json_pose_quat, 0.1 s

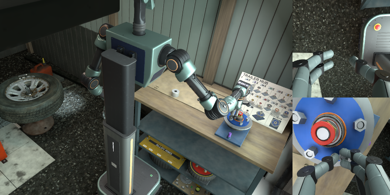R 423 -514 986, 1 -1 -100, -90 -44 0, 1, tips 0 -12 146, 12 6 144, -12 5 143. L 103 332 658, -2 12 -99, -8 -99 -12, 30, tips 0 24 145, 12 -23 147, -12 -23 147. Base. Camera -889 -730 2028, 64 45 -62, 61 -79 6
{"right": {"position": [0.423, -0.514, 0.986], "rotation": [0.001, 0.848, -0.530, 0.004], "gripper": 0.001, "thumb": [0.000, -0.012, 0.146], "index": [0.012, 0.006, 0.144], "middle": [-0.012, 0.005, 0.143]}, "left": {"position": [0.103, 0.332, 0.658], "rotation": [0.060, -0.997, 0.041, 0.010], "gripper": 0.030, "thumb": [0.000, 0.024, 0.145], "index": [0.012, -0.023, 0.147], "middle": [-0.012, -0.023, 0.147]}, "base": [0.000, 0.000, 0.000]}

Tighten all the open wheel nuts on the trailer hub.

{"right": {"position": [0.415, -0.511, 0.967], "rotation": [0.000, 0.846, -0.533, -0.006], "gripper": 0.020, "thumb": [0.000, -0.012, 0.145], "index": [0.012, 0.024, 0.150], "middle": [-0.012, 0.031, 0.153]}, "left": {"position": [0.104, 0.331, 0.659], "rotation": [0.061, -0.997, 0.041, 0.011], "thumb": [0.000, 0.024, 0.146]}}
